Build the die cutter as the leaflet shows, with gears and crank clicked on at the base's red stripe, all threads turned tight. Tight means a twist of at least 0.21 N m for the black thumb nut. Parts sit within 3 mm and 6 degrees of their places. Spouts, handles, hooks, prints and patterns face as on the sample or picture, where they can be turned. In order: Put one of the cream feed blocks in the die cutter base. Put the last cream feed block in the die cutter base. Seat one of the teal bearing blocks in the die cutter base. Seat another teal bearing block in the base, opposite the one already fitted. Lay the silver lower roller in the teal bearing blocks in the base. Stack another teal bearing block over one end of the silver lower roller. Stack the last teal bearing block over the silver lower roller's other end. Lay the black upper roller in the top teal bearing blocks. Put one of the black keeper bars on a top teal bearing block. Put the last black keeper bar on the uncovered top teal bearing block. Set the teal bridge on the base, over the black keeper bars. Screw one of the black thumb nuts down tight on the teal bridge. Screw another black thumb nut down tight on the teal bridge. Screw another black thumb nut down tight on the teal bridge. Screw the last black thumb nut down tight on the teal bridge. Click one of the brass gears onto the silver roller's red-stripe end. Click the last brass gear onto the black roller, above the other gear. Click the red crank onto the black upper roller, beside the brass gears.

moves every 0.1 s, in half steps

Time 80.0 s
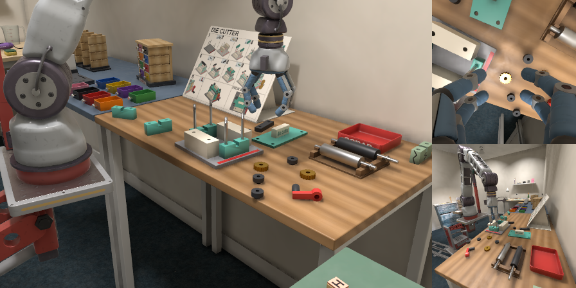C522 R536577500500600501594501465049t519468647i518532646m482532646r482468647e458458480

R598530485498434500500
R598528485498434500500
R598528483500434500500
R598530483500434498500
R596528485500434498500
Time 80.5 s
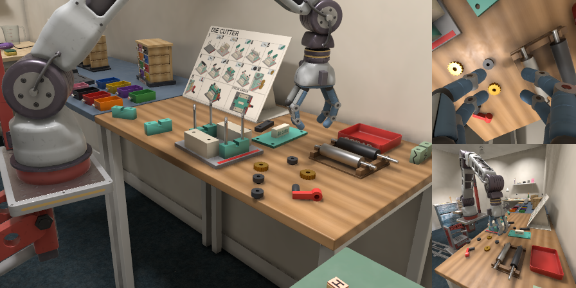C522 R562585496499600500597501526049t519468647i518532646m482532646r482468647e479474481

R593528486500436498500
R587526487500440500500
R564520490498456500500
R540512492498472498500
R519504497500486498500
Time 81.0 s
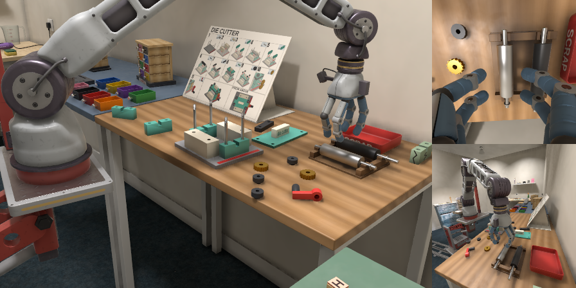C522 R579590493499600500578501563049t519468647i518532646m482532646r482468647e493490480

hold
hold
hold
R500510500t500503500i500497500m500497500r500503500
R502524500t500506499i500493499m500493499r500508499
R502540500t500501500i500499500m500499500r500501500
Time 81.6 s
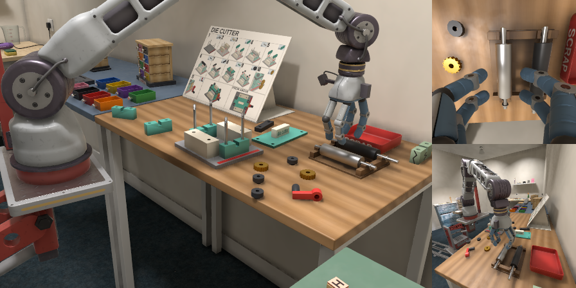C522 R580593493499600500578501563043t519471647i518530646m482530646r482470647e494491480

R502546500t499500500i500500501m500500501r500501500
R502546500t500499500i500501501r500498500
R500540500
R500528500
R500518500
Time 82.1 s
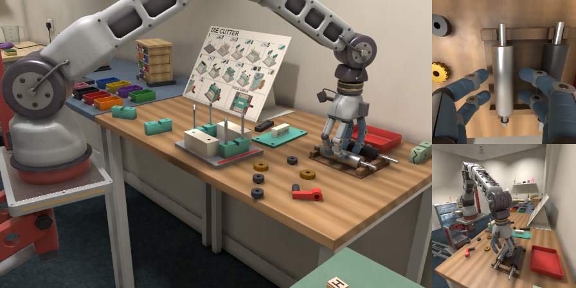C522 R580603493499600500578501563043t518471646i518529647m482530647r482471646e497496481

hold
R500502500
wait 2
Rt500503500i500496500m500496500r500503500
Rt500505500i500495500m500494500r500505500
Ri500495500
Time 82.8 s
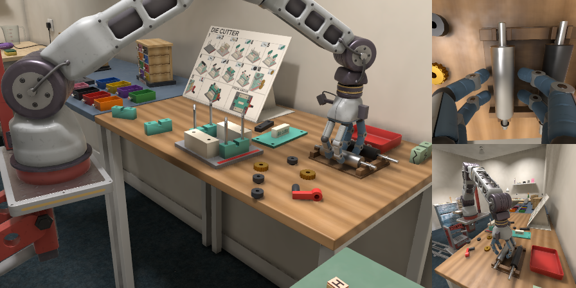C522 R580604493499600500578501563037t518473646i518527647m482527647r482473646e498496481

Rt500504500i500495500m500494500r500504500
Rt500504500i500495500m500494500r500504500
Rt500504500i500494500m500494500r500504500
Rt500499500i500499499m500499499r500504500
Rt500507498i500489496m500489496r500509497
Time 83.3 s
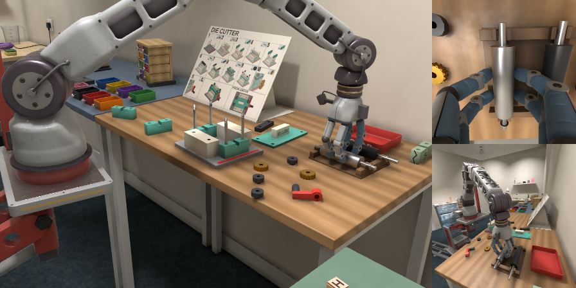C522 R580604493499600500578501563029t519477647i518522647m482522647r482477647e498496481

Rt500521492i500471487m500470486r500528488
Rt500533484i500457475m500456474r500543475
R500492500t500535481i500455471m500454470r500546471
R500476500m500455471r500546471
R498456502
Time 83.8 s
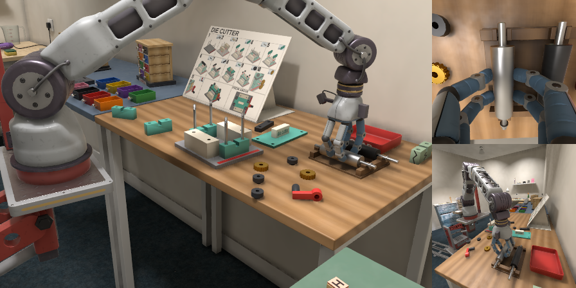C522 R580603493499600500578501563024t519479646i518519646m482519646r482479646e497496481

R493440503
R481434507
R462440512
R438450519
R417458525500502500500
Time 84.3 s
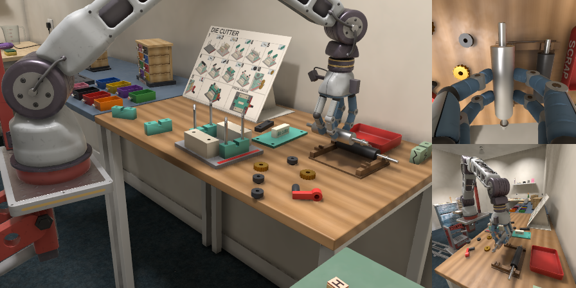C522 R572588495499600500578500563024t519479646i518519646m482519646r482479646e488483481

R406460530
R402460531
R402460529
R402460531500502502500
R402460529
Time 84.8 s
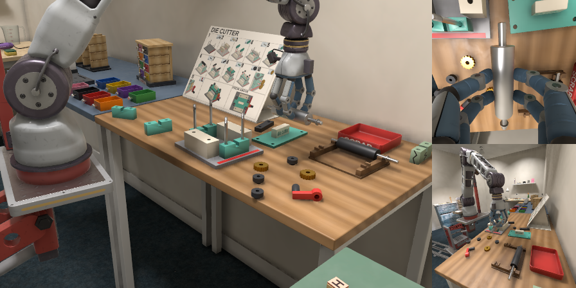C522 R546578504500600500579500562024t519479646i518519646m482519646r482479646e468465483

R402460529
R402460531
R404460531
R404462531502502500500
R402466531
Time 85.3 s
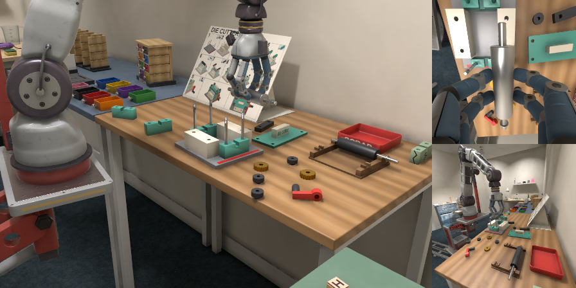C522 R519568512500600500579500561024t519479646i518519646m482519646r482479646e445453483

R410484528500502502500
R426514523
R449544516
R470562509
R487574504
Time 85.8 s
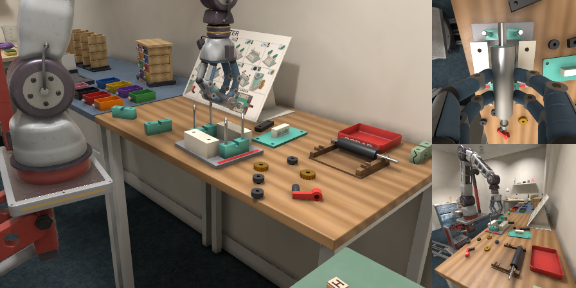C522 R502575517499600500580501560024t519479646i518519646m482519646r482479646e438451484

R496576501
R500566502
R500550500
R502528500
R500510500
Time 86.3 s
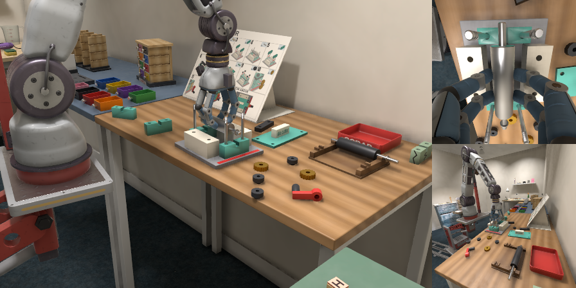C522 R501591517499600500580501560024t519479646i518519646m482519646r482479646e448455489

R500498500
hold
hold
R500500500
R502504500
R502506500500498500500
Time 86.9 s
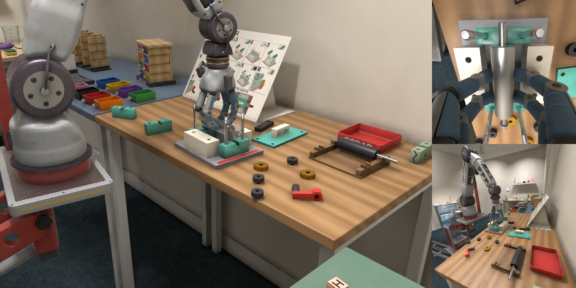C522 R501592517499600500580501560024t519479646i518519646m482519646r482479646e449456489

R502506500
R502508500
R500508500
R500506500
R500506500
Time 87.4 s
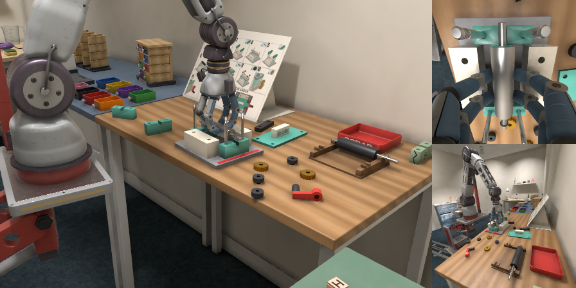C522 R502595517499600500579501561024t519479646i518519646m482519646r482479646e451457490

R500508500
R500508500
R500508500
R500508500i500456473m500455472r500546470
R500508500
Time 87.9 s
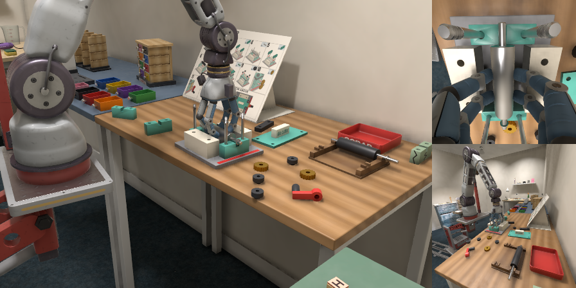C522 R502598517499600500579501561024t519479646i518519646m482519646r482479646e453458491

R500506500
R498506500
R500496500
hold
hold
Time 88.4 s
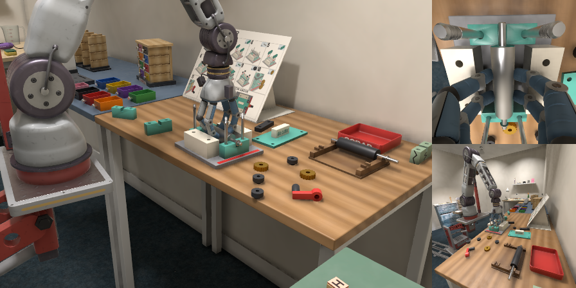C522 R502598517499600500579501561024t519479646i518519646m482519646r482479646e453458492

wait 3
R500500500t500520492i500473488m500472488r500528487
R500498500t500502499i500497499m500497499r500503499
Rt500499500i500501500m500501500r500500501
Rr500499500
Rt500498500i500502500m500502500
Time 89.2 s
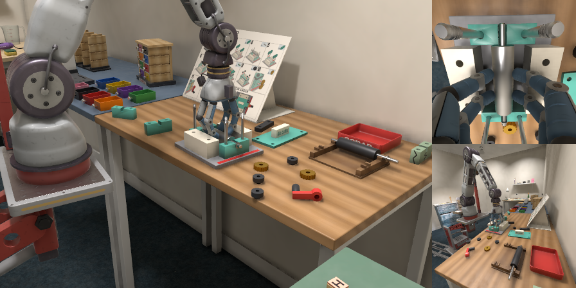C522 R502598517499600500579500561025t519479646i518520646m482520646r482478646e453458491

R500500500
hold
hold
Rt500501500
hold
R500498500t500499500i500502500m500502500r500498500
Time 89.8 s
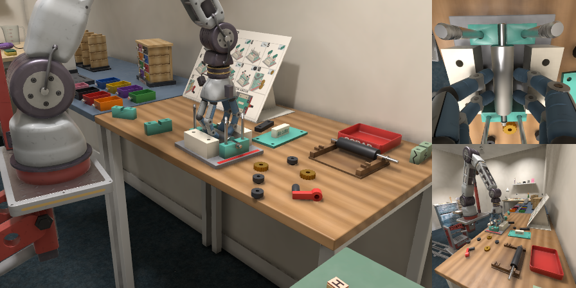C522 R502598517499600500579501561027t519478646i518521646m482521646r482477646e453458491

R500496500t500494500i500507500m500507500r500494500
R500490500t500492500i500509500m500510500r500492500
R498480500t500493501i500508501
R498466502
R495446503
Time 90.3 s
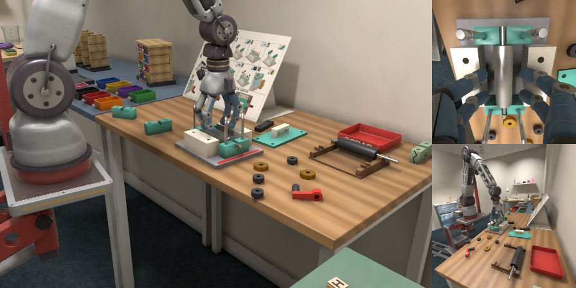C522 R502592518499600500579501561045t519469647i518530647m482531646r482470646e450456490

R491428507
R479424515
R470430526500496500500
R463450529500482500500
R461470530500466500500
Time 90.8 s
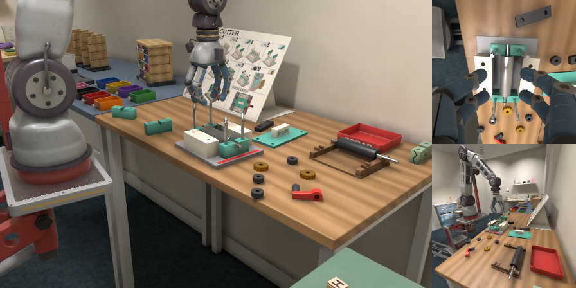C522 R494575523500600500573500568046t519469647i518531647m482531646r482469646e435450485

R459488532500450502500
R456496534500440502500
R451504539502436500500
R442512546502436500500
R435520551500438500500
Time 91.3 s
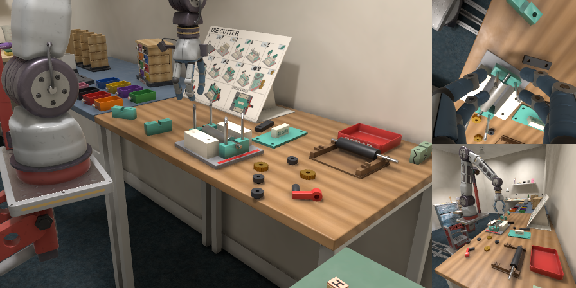C522 R481576534499600500525500597046t519469647i518531647m482531646r482469646e429449486

R433522554500438500500
R429524554500436500500
R428524555500436500500
R430524556502436502500
R435524551502440502500
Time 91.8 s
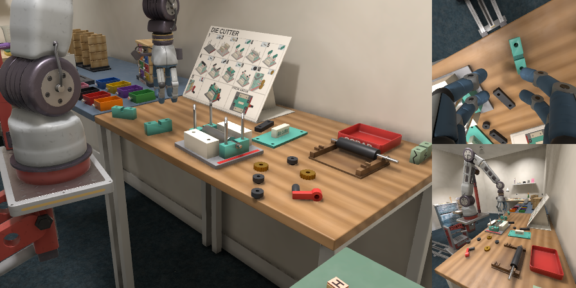C522 R462582549499600500466500594046t519469647i518531647m482531646r482469646e426450494

R447528540500452500500
R463532529500466500500
R481534515502482502500
R493530507
R498520502
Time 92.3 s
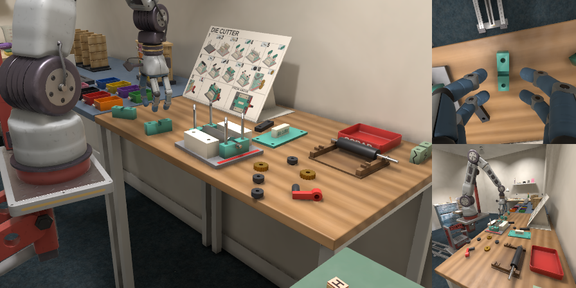C522 R455590554499600500447500585046t519469647i518531647m482531646r482469646e427453502

hold
hold
hold
R502512500t500504500i500496500m500497500r500503500
R504528501t500505500i500495500m500496500r500504500
R504544501500502500500m500496500r500504500
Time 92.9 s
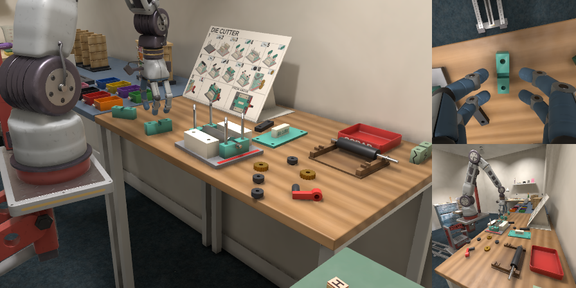C522 R455593554499600500447499585040t519472647i518528647m482529646r482471646e428454505

R504552501t500503499i500496499m500497500r500503500
R502552502t500510497i500486496m500487497r500513497
R500544500t500501500i500499500m500498500r500501500
R500532500t500498501i500503501m500501501
R500522500
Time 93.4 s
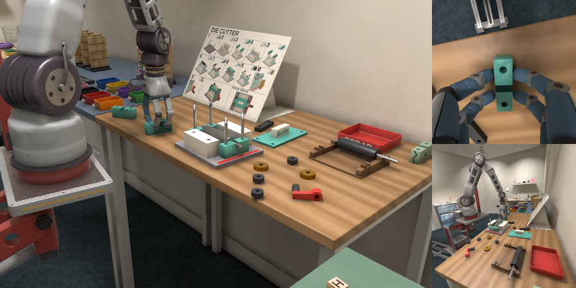C522 R456605554499600500448499585030t519477646i518522646m482523646r482477646e434459514

hold
R500502500
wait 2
Rt500503500i500497500m500496500r500502500
Rt500505500i500495500m500495500r500504500
Rm500495500
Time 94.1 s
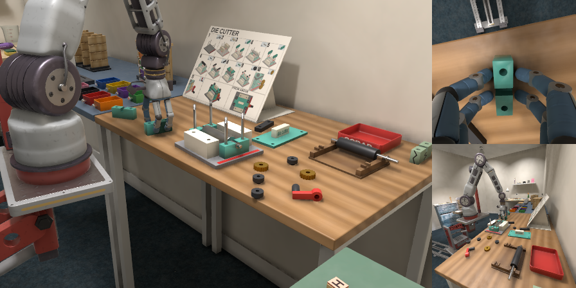C522 R456607554499600500448499585030t519478646i518523647m482523647r482476646e434460515

Rt500505500i500495500m500495500r500504500
Rt500505500i500495500m500495500r500504500
Rt500505500i500495500m500495500r500504500
Rt500499500i500500499m500499500r500504501
Rt500507497i500490496m500490496r500508497
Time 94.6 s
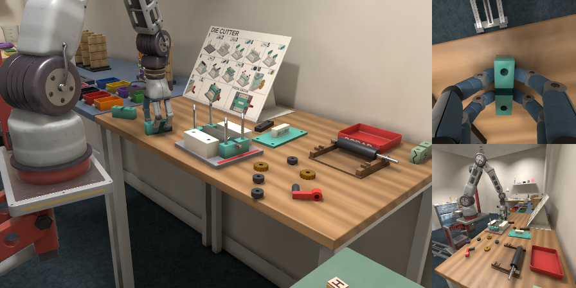C522 R456607554499600500448499585022t519482647i518519647m482518647r482480647e434460515

Rt500520491i500471487m500472486r500527488
Rt500532482i500457474m500457472r500541474
R500492500t500534479i500455469m500455468r500544470
R500476500t500534480i500456471m500456470
R500458500i500456470r500543471
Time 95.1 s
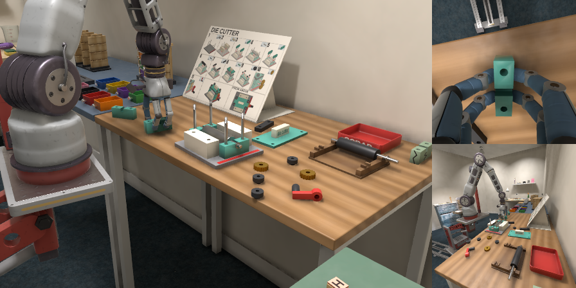C522 R456605554499600500448499585017t519484646i518517645m482516646r482483645e433459513

R502444498
R505436497
R509434493
R513436492
R518438489
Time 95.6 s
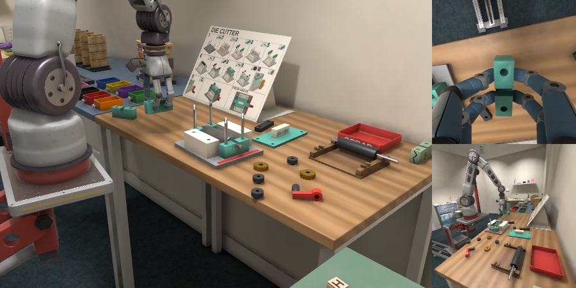C522 R457588553499600500448499585017t519484646i518517645m482516646r482483645e427452501

R525440484
R534442477498498500500
R547446469498496500500
R565450458500494500500
R581460448500492500500
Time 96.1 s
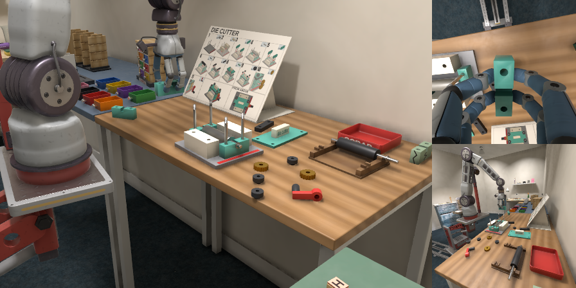C522 R469573546499600500446499584017t519484646i518517645m482516646r482483645e424448489

R588472445500492500500
R586484445498492498500
R579494448498494498500
R561508461500496500500
R531524481500498500500
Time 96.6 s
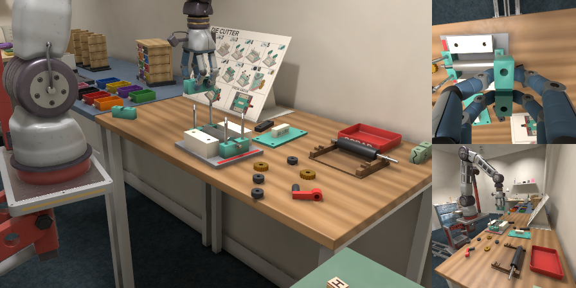C522 R490569532498600501440498580017t519484646i518517645m482516646r482483645e431449486

R511526496
R502514500
R500504500
hold
hold
R500502500
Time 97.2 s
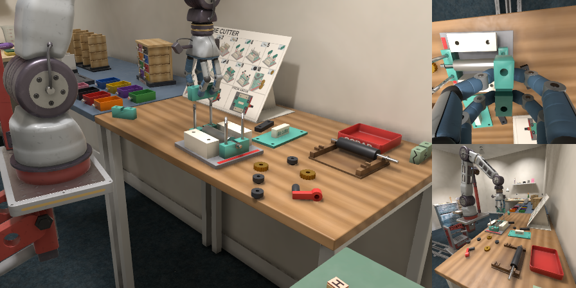C522 R491573531499600500440499580017t519484646i518517645m482516646r482483645e433450487

R500506500498496500500
R498510500
R498510500500496500500
R500510500500496500500
R500512500
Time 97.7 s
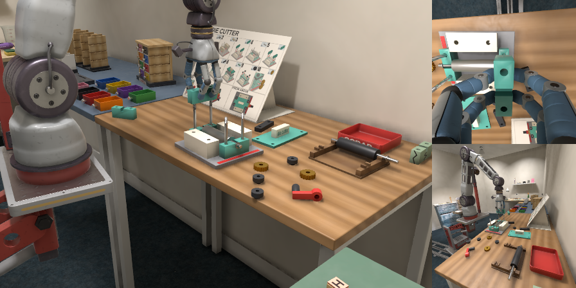C522 R491575531499600499437500578017t519484646i518517645m482516646r482483645e434450488

R500512500
R500512500
R500512500
R500510500
R500510500
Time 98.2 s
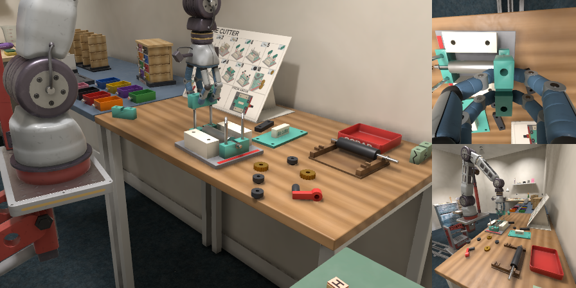C522 R491579531499600499437500578017t519484646i518517645m482516646r482483645e436451489

R500510500
R500510500
R500510500
R500510500
hold
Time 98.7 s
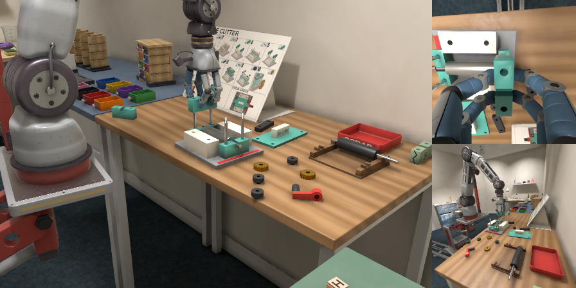C522 R491581531499600499437500578017t519484646i518517645m482516646r482483645e438452491

hold
hold
R500512500
R500526500
R500540500
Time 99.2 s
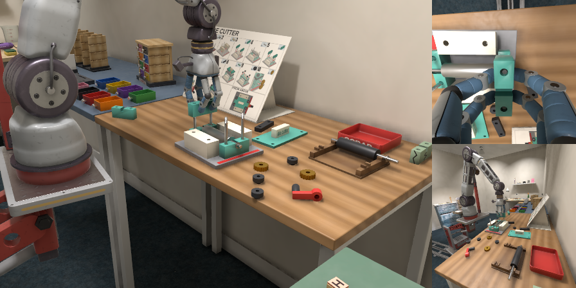C522 R491585531499600499437500578017t519484646i518517645m482516646r482483645e440453492

R500546500
R500542500
R498530500
R500518500
R500512500
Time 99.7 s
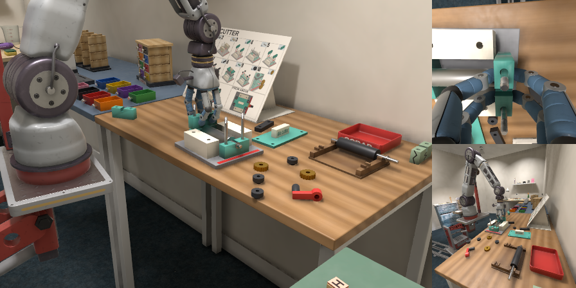C522 R491594531499600499437500578017t519484646i518517645m482516646r482483645e445456496

R500508500
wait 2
Rt500526487i500464480m500464480r500535480
R500498500t500509496i500487495m500487495r500513495
Rt500499500i500500501m500500501r500500501
Ri500501500m500501500r500499500
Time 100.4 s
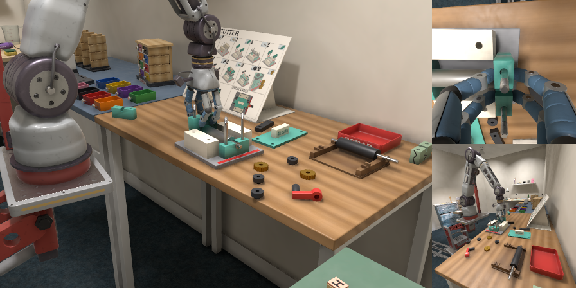C522 R491594531499600499437500578021t519482646i518518646m482518647r482481646e446456497

hold
Rt500500499i500500499m500500499r500500499
R500498500t500498499i500502499m500502499r500498499
R500494500t500493500i500506500m500508500r500493500
R500480500t500490500i500509500m500511500r500490500
R500464500t500493501i500507501m500508501r500493501
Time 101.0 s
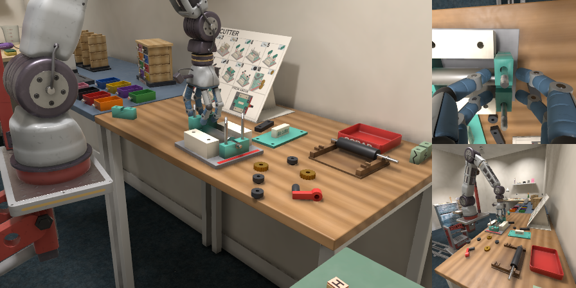C522 R491591531499600499437500578037t519473646i518526646m482526646r482473646e444456496

R500440500r500497501
R495420503
R481418515
R465432529500504500500
R446466546500522500500
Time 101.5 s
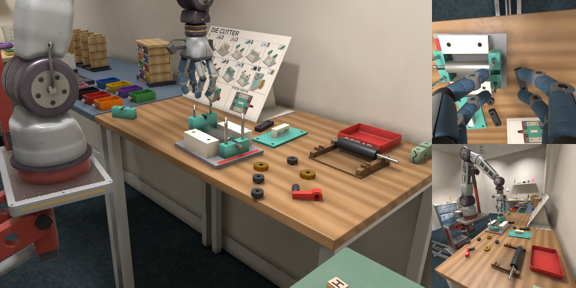C522 R486573536500600500440500580040t519472646i518528647m482529647r482472647e432450488

R432496558500538500500
R421516566500542502500
R416522570502540502500
R418526572502538500500
R418526570502536500500
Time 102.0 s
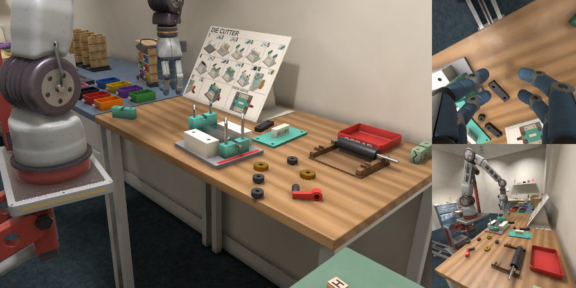C522 R464578554500600499473501596040t519472646i518528647m482529647r482472647e426450495

R416526570502536502500
R416526570500536502500
R418526572500536500500
R418524572502536500500
R418524570502536502500
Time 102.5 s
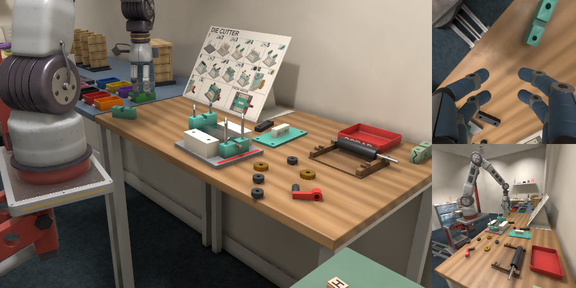C522 R442584573500600499506501600040t519472646i518528647m482529647r482472647e422454508

R416524570502538502500
R418524570502536500500
R425522565502534500500
R442518547502526502500
R463512531502516502500
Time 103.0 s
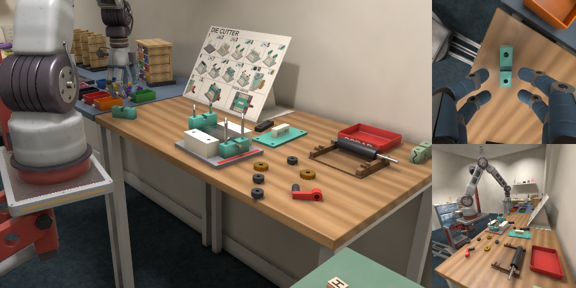C522 R423590589500600500534500594040t519472646i518528647m482529647r482472647e415460522

R481506515500508500500
hold
hold
hold
R502512500t500503500i500497500m500497500r500503500
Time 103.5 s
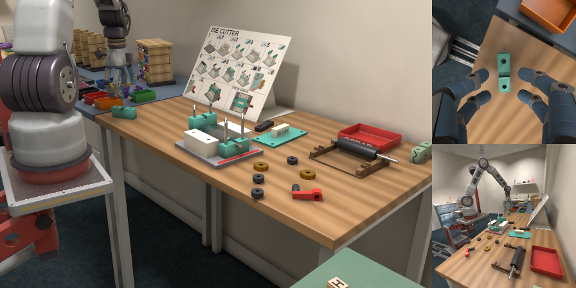C522 R421591590500600500537500593040t519472646i518528647m482529647r482472647e414461523

R504528499t500506499i500491498m500491498r500509498
R506544499t500501500i500499500m500499500r500501500
R506550499t500503499i500495499m500494499r500505499
R504552501t500499501i500503501m500502501r500498501
R500544500
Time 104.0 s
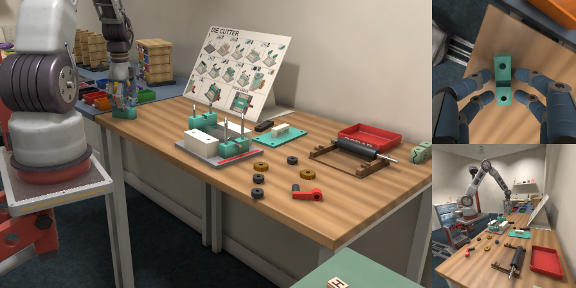C522 R422603590500600499536501593032t519476646i518524646m482523646r482477646e415466530

R500534500
R500522500
R500510500r500499500
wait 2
Rt500502500i500498500m500498500r500502500
Rt500506500i500495500m500495500r500505500
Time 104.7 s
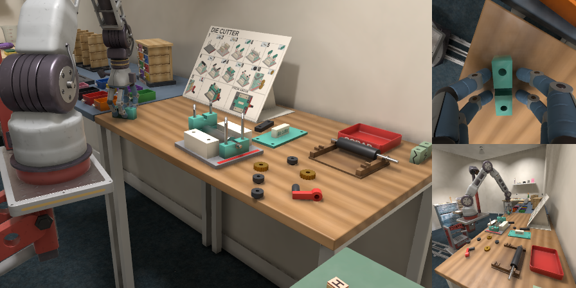C522 R422607590500600499536501593034t519475647i518525647m482525647r482475647e416468533

Rm500495500
Rt500506500i500495500m500495500r500505500
Rt500506500i500495500m500495500r500505500
Rt500506500i500495500m500495500r500505500
Rt500500499i500499500m500499500r500505500
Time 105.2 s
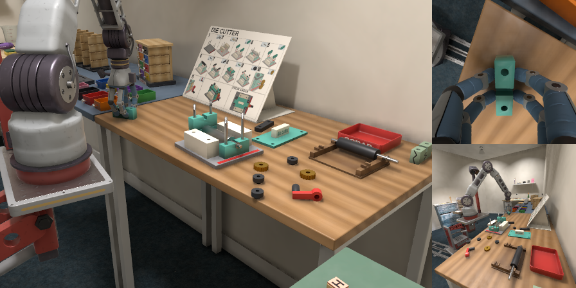C522 R422607590500600500536501593021t519483647i518520647m482519647r482481647e416468533

Rt500513494i500481492m500481492r500518493
Rt500526486i500463480m500464480r500535481
Rt500535479i500453468m500453467r500545468
R500498500m500454468
R500486500
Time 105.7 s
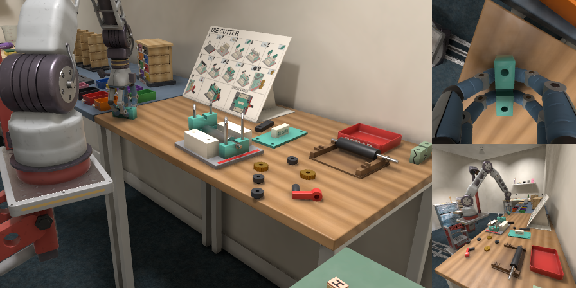C522 R422607590500600499536501593017t519485646i518518646m482517646r482484646e416468533

R500468498r500543470
R503450496
R507440493
R512438490
R517440484
